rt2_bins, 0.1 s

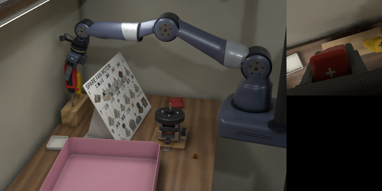R 816 93 214, 37 5 -93, 14 -99 0, 42. Base. Camera -75 1651 912, 31 -86 -41, -94 -34 0

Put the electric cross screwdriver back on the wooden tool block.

0 129 128 123 128 128 128 181 128 128 128
